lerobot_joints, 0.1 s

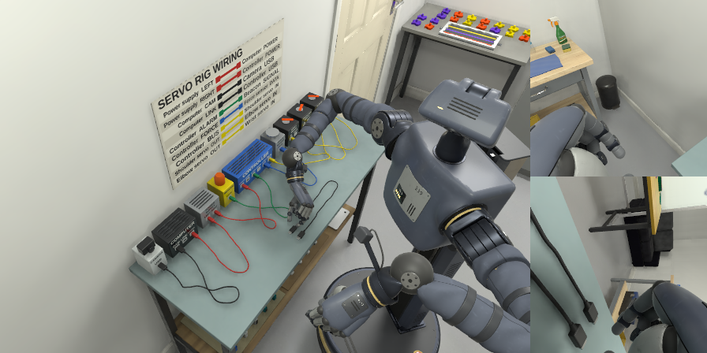R joints 10 71 -35 121 110 -47 -124, 380 -192 55, 54 40 -74, -59 80 0, 9, tips 15 30 124, 16 64 126, 7 43 74, -10 40 66, -22 39 59. L joints 143 72 -117 124 -98 68 -92, 500 261 382, 22 -41 -88, -91 -42 -3, 9, tips 16 -30 124, 15 -64 125, 6 -43 74, -10 -40 66, -22 -39 59. Torso joints 706. Base. Camera 704 581 1172, -18 -66 -73, -96 27 0
{"right_j1.pos": 10.1, "right_j2.pos": 71.5, "right_j3.pos": -35.5, "right_j4.pos": 121.3, "right_j5.pos": 110.3, "right_j6.pos": -47.0, "right_j7.pos": -123.8, "right_grip.pos": 9, "right_thumb_x.pos": 14.6, "right_thumb_y.pos": 29.8, "right_thumb_z.pos": 124.2, "right_index_x.pos": 15.5, "right_index_y.pos": 64.3, "right_index_z.pos": 125.8, "right_middle_x.pos": 6.5, "right_middle_y.pos": 43.2, "right_middle_z.pos": 73.8, "right_ring_x.pos": -9.8, "right_ring_y.pos": 40.2, "right_ring_z.pos": 65.7, "right_little_x.pos": -21.6, "right_little_y.pos": 38.9, "right_little_z.pos": 59.1, "left_j1.pos": 142.7, "left_j2.pos": 71.6, "left_j3.pos": -117.2, "left_j4.pos": 123.6, "left_j5.pos": -97.6, "left_j6.pos": 67.8, "left_j7.pos": -91.7, "left_grip.pos": 9, "left_thumb_x.pos": 15.6, "left_thumb_y.pos": -29.5, "left_thumb_z.pos": 123.9, "left_index_x.pos": 15.5, "left_index_y.pos": -64.1, "left_index_z.pos": 125.2, "left_middle_x.pos": 6.1, "left_middle_y.pos": -43.1, "left_middle_z.pos": 74.0, "left_ring_x.pos": -10.0, "left_ring_y.pos": -40.1, "left_ring_z.pos": 65.9, "left_little_x.pos": -21.6, "left_little_y.pos": -39.3, "left_little_z.pos": 59.4, "t1.pos": 705.7, "forward.pos": 0.0, "left.pos": 0.0, "turn_left.pos": 0.0}

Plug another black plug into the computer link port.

{"right_j1.pos": 9.6, "right_j2.pos": 71.4, "right_j3.pos": -35.6, "right_j4.pos": 120.9, "right_j5.pos": 110.2, "right_j6.pos": -46.8, "right_j7.pos": -124.6, "right_grip.pos": 9, "right_thumb_x.pos": 14.6, "right_thumb_y.pos": 28.8, "right_thumb_z.pos": 124.2, "right_index_x.pos": 14.9, "right_index_y.pos": 65.3, "right_index_z.pos": 125.2, "right_middle_x.pos": 6.5, "right_middle_y.pos": 43.5, "right_middle_z.pos": 73.6, "right_ring_x.pos": -9.8, "right_ring_y.pos": 39.7, "right_ring_z.pos": 65.1, "right_little_x.pos": -21.0, "right_little_y.pos": 38.8, "right_little_z.pos": 58.4, "left_j1.pos": 142.7, "left_j2.pos": 71.6, "left_j3.pos": -117.2, "left_j4.pos": 123.6, "left_j5.pos": -97.6, "left_j6.pos": 67.8, "left_j7.pos": -91.8, "left_grip.pos": 10, "left_thumb_x.pos": 16.0, "left_thumb_y.pos": -30.0, "left_thumb_z.pos": 123.9, "left_index_x.pos": 15.4, "left_index_y.pos": -63.9, "left_index_z.pos": 125.1, "left_middle_x.pos": 5.9, "left_middle_y.pos": -43.3, "left_middle_z.pos": 73.6, "left_ring_x.pos": -10.0, "left_ring_y.pos": -40.0, "left_ring_z.pos": 65.5, "left_little_x.pos": -21.4, "left_little_y.pos": -39.2, "left_little_z.pos": 59.6, "t1.pos": 705.6, "forward.pos": 0.1, "left.pos": 0.0, "turn_left.pos": 0.0}
